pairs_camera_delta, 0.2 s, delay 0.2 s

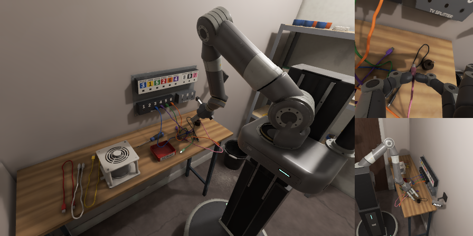R 134 3 1160, -32 37 87, 77 -44 47, 4, tips 0 -16 159, 30 124 158, 0 12 161, -30 121 160. Base. Camera 1562, 7 -83 -55

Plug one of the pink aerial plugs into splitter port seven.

position x=-29 y=-91 z=+17 rotation rx=+1.0 ry=+5.0 rz=-2.1 grip=-4 thumb thumb_x=+0 thumb_y=+22 thumb_z=-15 index index_x=+0 index_y=+2 index_z=-2 middle middle_x=+0 middle_y=-33 middle_z=-25 ring ring_x=+0 ring_y=+0 ring_z=+0 | base forward=+0 left=+0 turn_left=+0.0
